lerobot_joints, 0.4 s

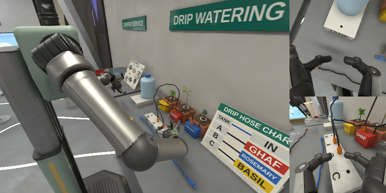R joints 30 49 -69 73 -16 46 121, 517 -151 882, 26 94 -21, 96 -27 0, 28, tips 0 -23 128, 23 98 133, 0 23 130, -23 96 134. L joints -16 24 -18 133 79 -89 55, 400 325 940, 43 13 -89, 29 -96 0, 28, tips 0 23 129, 23 -103 129, 0 -22 130, -23 -102 129. Torso joints 861. Base. Camera 115 -714 1452, 38 80 -46, 90 -44 -3
{"right_j1.pos": 29.9, "right_j2.pos": 48.9, "right_j3.pos": -68.8, "right_j4.pos": 73.2, "right_j5.pos": -16.3, "right_j6.pos": 46.2, "right_j7.pos": 121.3, "right_grip.pos": 22, "right_thumb_x.pos": 0.0, "right_thumb_y.pos": -22.6, "right_thumb_z.pos": 128.5, "right_index_x.pos": 23.0, "right_index_y.pos": 98.4, "right_index_z.pos": 132.6, "right_middle_x.pos": 0.0, "right_middle_y.pos": 22.9, "right_middle_z.pos": 130.2, "right_ring_x.pos": -23.0, "right_ring_y.pos": 96.1, "right_ring_z.pos": 134.4, "left_j1.pos": -15.5, "left_j2.pos": 23.7, "left_j3.pos": -17.7, "left_j4.pos": 132.7, "left_j5.pos": 79.2, "left_j6.pos": -88.5, "left_j7.pos": 54.9, "left_grip.pos": 22, "left_thumb_x.pos": 0.0, "left_thumb_y.pos": 23.5, "left_thumb_z.pos": 128.7, "left_index_x.pos": 23.0, "left_index_y.pos": -102.7, "left_index_z.pos": 129.1, "left_middle_x.pos": 0.0, "left_middle_y.pos": -21.8, "left_middle_z.pos": 130.3, "left_ring_x.pos": -23.0, "left_ring_y.pos": -102.4, "left_ring_z.pos": 129.1, "t1.pos": 861.5, "forward.pos": 0.0, "left.pos": 0.0, "turn_left.pos": 0.0}

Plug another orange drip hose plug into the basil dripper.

{"right_j1.pos": 29.7, "right_j2.pos": 50.2, "right_j3.pos": -68.4, "right_j4.pos": 74.1, "right_j5.pos": -16.6, "right_j6.pos": 46.8, "right_j7.pos": 121.4, "right_grip.pos": 22, "right_thumb_x.pos": 0.0, "right_thumb_y.pos": -23.3, "right_thumb_z.pos": 128.8, "right_index_x.pos": 23.0, "right_index_y.pos": 102.7, "right_index_z.pos": 128.9, "right_middle_x.pos": 0.0, "right_middle_y.pos": 22.1, "right_middle_z.pos": 130.3, "right_ring_x.pos": -23.0, "right_ring_y.pos": 102.1, "right_ring_z.pos": 129.4, "left_j1.pos": -15.5, "left_j2.pos": 23.7, "left_j3.pos": -17.7, "left_j4.pos": 132.7, "left_j5.pos": 79.2, "left_j6.pos": -88.5, "left_j7.pos": 54.8, "left_grip.pos": 22, "left_thumb_x.pos": 0.0, "left_thumb_y.pos": 23.3, "left_thumb_z.pos": 128.3, "left_index_x.pos": 23.0, "left_index_y.pos": -102.9, "left_index_z.pos": 129.4, "left_middle_x.pos": 0.0, "left_middle_y.pos": -22.4, "left_middle_z.pos": 129.9, "left_ring_x.pos": -23.0, "left_ring_y.pos": -102.2, "left_ring_z.pos": 129.4, "t1.pos": 861.5, "forward.pos": 0.1, "left.pos": 0.1, "turn_left.pos": 0.0}
